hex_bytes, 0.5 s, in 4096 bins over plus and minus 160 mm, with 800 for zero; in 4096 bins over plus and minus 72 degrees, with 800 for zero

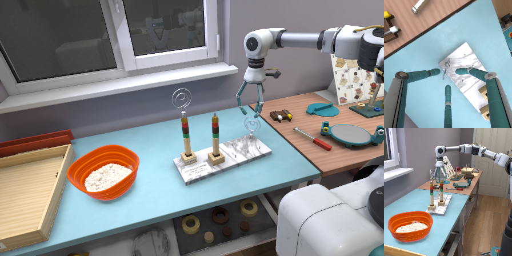R 222 477 843, 0 100 0, -71 0 -70, 44, tips 0 -29 199, 24 14 199, -24 14 199. Base. Camera 637, -4 53 84, 100 8 0

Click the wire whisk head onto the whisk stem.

7E2808A15800800800BF7800800800800800800800800800800800800
